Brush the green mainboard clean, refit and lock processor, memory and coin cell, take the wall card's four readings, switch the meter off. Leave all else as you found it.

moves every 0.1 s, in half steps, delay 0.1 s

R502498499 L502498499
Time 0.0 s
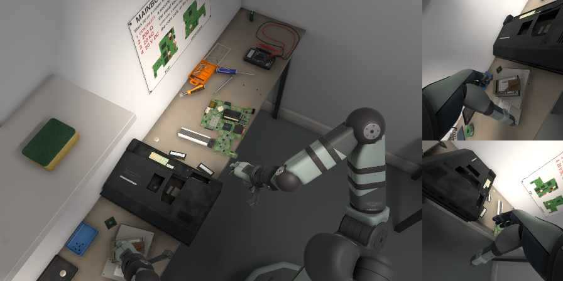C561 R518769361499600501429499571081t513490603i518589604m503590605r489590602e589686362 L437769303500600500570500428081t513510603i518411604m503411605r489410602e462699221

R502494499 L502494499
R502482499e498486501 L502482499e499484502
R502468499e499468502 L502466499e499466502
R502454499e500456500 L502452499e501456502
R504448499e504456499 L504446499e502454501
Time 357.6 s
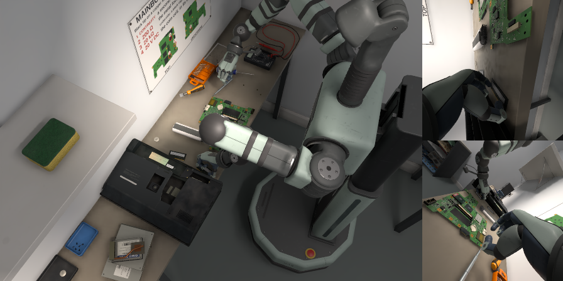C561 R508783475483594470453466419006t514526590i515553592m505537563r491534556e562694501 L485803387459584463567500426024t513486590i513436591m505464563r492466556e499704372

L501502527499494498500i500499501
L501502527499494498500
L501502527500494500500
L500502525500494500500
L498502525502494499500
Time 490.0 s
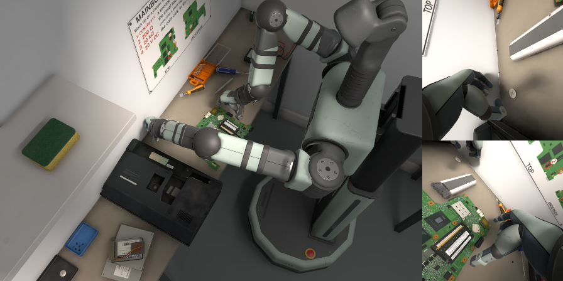C561 R509786443500600500419500559060t512490603i513589604m505536562r491534556e540677449 L436794425463593492522500402019t514482590i514439591m505463563r492466556e496705363

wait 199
L509524495e497524495
L516548490
L514556490
L507540496
L504522499
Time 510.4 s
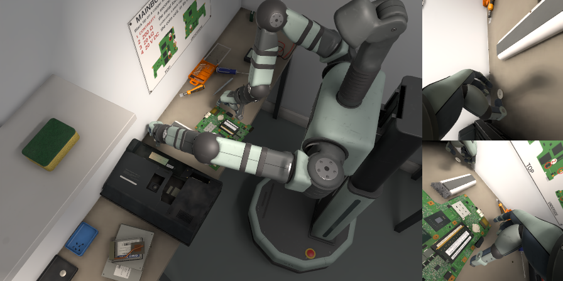C561 R508786443500600500419500559060t512490603i513589604m505536562r491534556e540677449 L438802423463593492522500402019t514482590i514439591m505463563r492466556e495711362

hold
L504508499t500500501i500499501
hold
R500500500 Li500499502
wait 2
L503504497t501498501i500501502
L503502497t501495501i500504501
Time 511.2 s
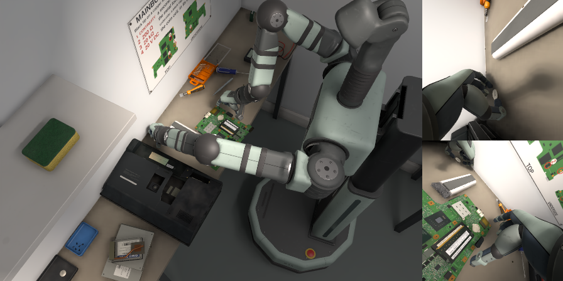C561 R509786443500600500419500559060t512490603i513589604m505536562r491534556e540677449 L438804424463593493522501402018t513482590i514440591m505463563r492466556e495713362

Lt501495500
L503502497i501505500
Li501505500
Lt500498500
Li500504500
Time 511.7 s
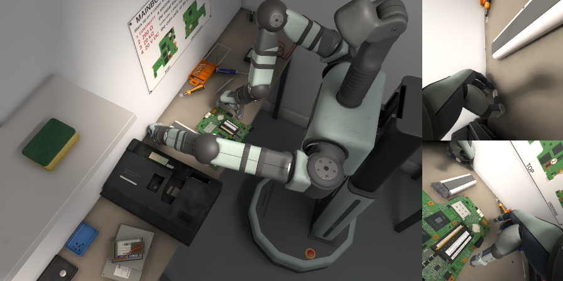C561 R508786443500600500419500559060t512490603i513589604m505536562r491534556e540677449 L438804424463593492522501402010t514477590i515445591m505463563r492466556e495712362

Lt500497500i500504501
Lt500499500i500500501
Lt500499499i500502499m500500499r500500499
Lt501496498i501504498m500500497r500500497
hold
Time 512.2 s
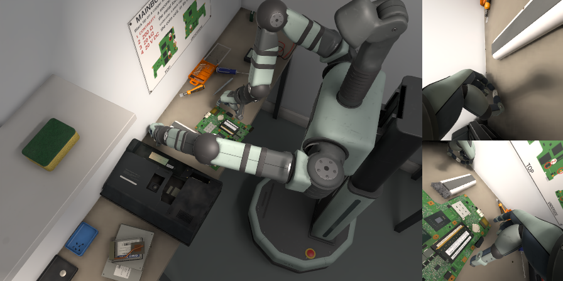C561 R509786443500600500419500559060t512490603i513589604m505536562r491534556e540677449 L438804424463593492522501402008t514476590i515448591m506463562r492466555e495712362

Lt501495498i501505498m500500497
Lm500500497r500500498
Lr500500498
Lm500500497r500500498
hold
Lm500500497r500500498
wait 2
Lm500499498r500499498
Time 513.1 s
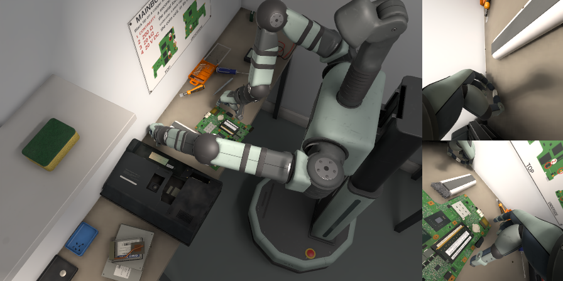C561 R509786443500600500419500559060t512490603i513589604m505536562r491534556e540677449 L438804423463593492522501402008t514476590i515448591m506463554r492466549e495712362

hold
hold
hold
Lr500499499
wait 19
R508502508501480502500 L502492499
R515504519500462506500 L502480499
R519506524498452507500 L502468499t500496499
R521508525498450507500e522498581 L504464501t500499500i500501501m500500501
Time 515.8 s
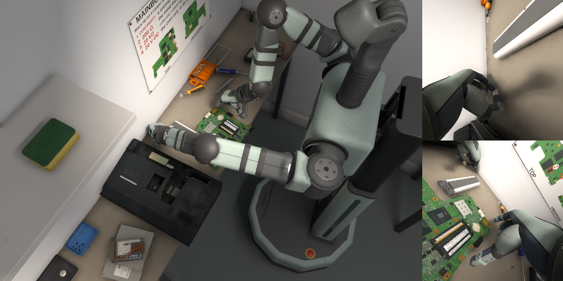C561 R510787445498600500412498547060t512490603i513589604m505536562r491534556e541677454 L438802423463593492522500402004t515473589i516451590m506462553r492464547e495711362

R521508525498450507500e530496583 L504462501t499503502i499497503m500501503r500501503
R520506522500450508500e537502592 L519468507t500500501i500501502m500501510r500502508
R517504518500452508500e543516598 L541476514500502500500t500496501i500504501
R515504519498456509500e544524596 L553482519
R509502512497470505500e529520563 L536488511500502500500t500495500i501505500r500500502
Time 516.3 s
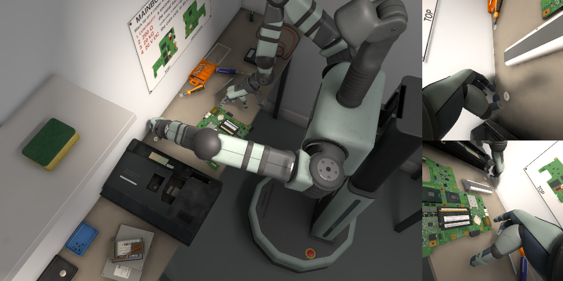C561 R514789452493600498400493505060t512490603i513589604m505536562r491534556e550677476 L442794425463593492521500402001t515472590i515453592m506464561r492466554e496703361

Re511510524 Lt500496500
Lt500496500
Lt500496500
Lt500500499i500502498
L502498501t500498498i500504497m500500498r500500498
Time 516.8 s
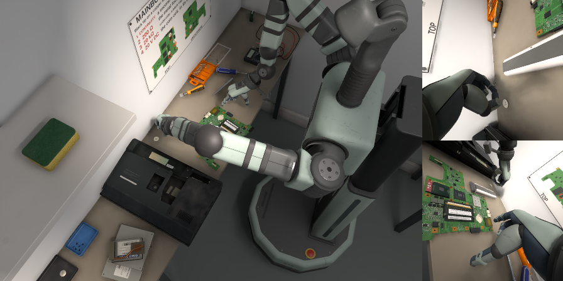C561 R515790453491600496401491493060t512490603i513589604m505536562r491534556e554679484 L446793426463593492520500402000t515466591i516456592m506463563r492466555e496700361

Li500504498m500500497
Lr500500497
R501498498 Lm500500497
Lr500499498
Lm500500498
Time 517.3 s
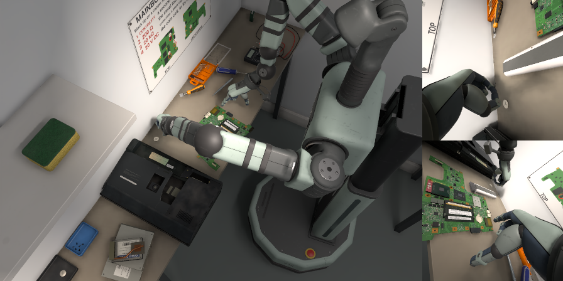C561 R515790453491600496401491493060t512490603i513589604m505536562r491534556e554679484 L446793426463593492520500402000t514467590i516458592m506463560r492466553e496700361

Lr500499499
hold
Lt501498499i501502498
hold
hold
Li500502499
hold
hold
Lt500499499
hold
hold
hold
hold
hold
hold
hold
hold
hold
hold
hold
Lt500498499
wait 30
L486512493
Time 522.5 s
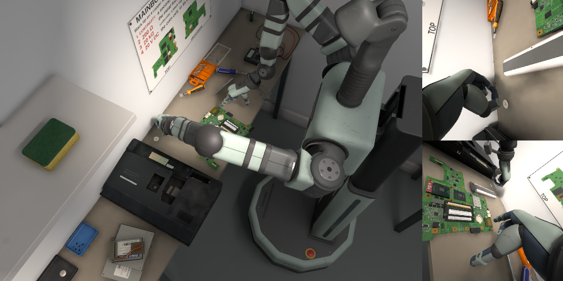C561 R515789453491600496401491492060t512490603i513589604m505536562r491534556e554679484 L446793426463593492520500402000t514467590i516458591m506463558r492465551e496700361

L468526488
L461534486
L463534487
L479530491
L495524495
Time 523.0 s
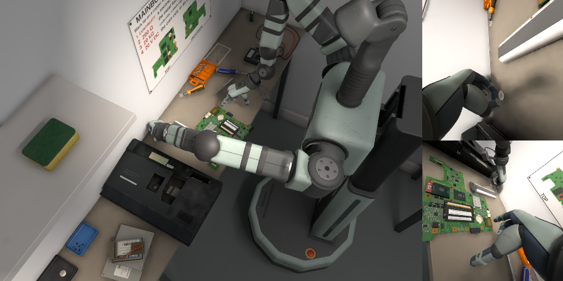C561 R515790453491600496401491492060t512490603i513589604m505536562r491534556e554679484 L438801424463593492520500402000t514467590i516458591m506463558r492465551e495708362

L502514499
hold
Li500501499
hold
Lt500499499
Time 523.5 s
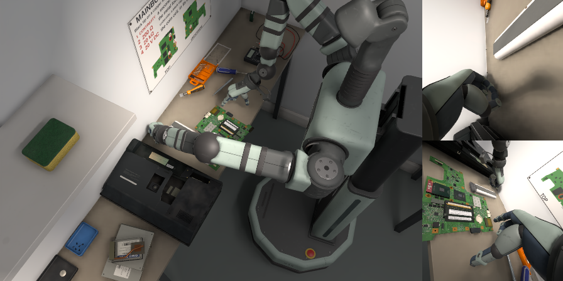C561 R515789453491600496401491492060t512490603i513589604m505536562r491534556e554679484 L438803424463593493520500402000t514467590i516458591m506463558r492465551e495712363

hold
Lt501497499i501502499
Lt501495498i501504498m500500498r500500498
hold
Lm500500497r500500498
L501502498r500499498
Lm500500498
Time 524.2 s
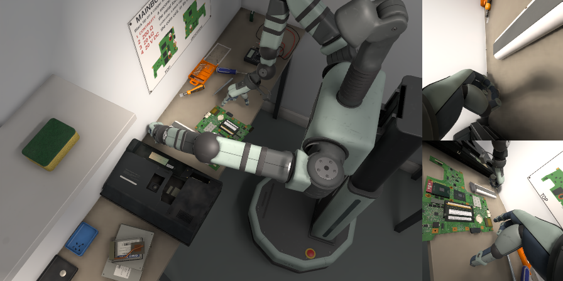C561 R515789453491600496401491492060t512490603i513589604m505536562r491534556e554679484 L438803424463593493520500402000t515467590i517458590m506463555r492465549e495712363

Lt500497499i500502499m500499498r500499498
Lt500498500i500501500m500499500r499500500
Lt500499500m500500502r500501502
hold
Lm500501502
Lt501496498i500503499
Lt501495498m500500499r500499499
Li500504498r500499498
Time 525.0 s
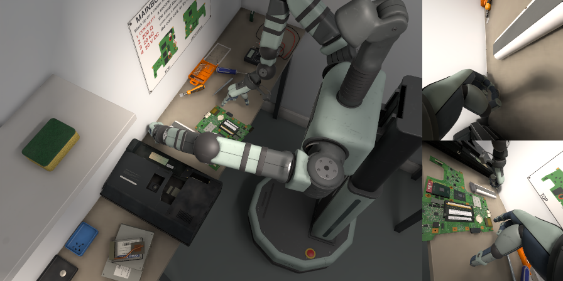C561 R515789453491600496401491492060t512490603i513589604m505536562r491534556e554679484 L438803424463593493520500402000t514467590i517458590m506463556r492465550e495712363

Lt501495498m500500498
Lm500499498
Lr500500499
L503502497
L514502496
L524500496
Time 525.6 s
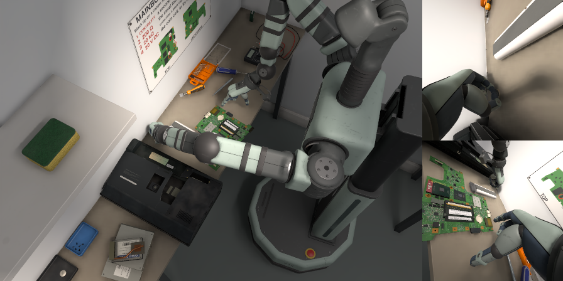C561 R515789453491600496401491492060t512490603i513589604m505536562r491534556e554679484 L438803424463593493520500402000t514467590i516458590m506462553r492464547e495712363

L528500495
L524500496
L524498496
L526496495
L526496497
